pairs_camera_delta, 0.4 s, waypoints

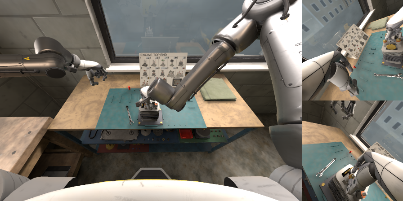R -30 17 584, -2 61 79, -41 -72 56, 9, tips 17 32 122, 19 68 123, 7 47 76, -11 44 67. L -287 -106 573, 0 64 77, -58 62 -52, 13, tips 16 -30 123, 18 -72 124, 7 -47 80, -11 -44 71. Base. Head 0 50. Camera 669, 0 -64 -77

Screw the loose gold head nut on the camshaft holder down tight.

R: position x=+0 y=-1 z=+1 rotation rx=-0.1 ry=-4.7 rz=-5.7 grip=-7 thumb thumb_x=+1 thumb_y=+5 thumb_z=+0 index index_x=+0 index_y=-4 index_z=+0 middle middle_x=-1 middle_y=+0 middle_z=+3 ring ring_x=+0 ring_y=+0 ring_z=+3 | L: position x=+1 y=+0 z=+0 rotation rx=+0.0 ry=+0.0 rz=+0.1 grip=-1 thumb thumb_x=+0 thumb_y=+0 thumb_z=+0 index index_x=+0 index_y=+0 index_z=+0 middle middle_x=+0 middle_y=+0 middle_z=+0 ring ring_x=+0 ring_y=+0 ring_z=+0 | base forward=+0 left=+0 turn_left=+0.0
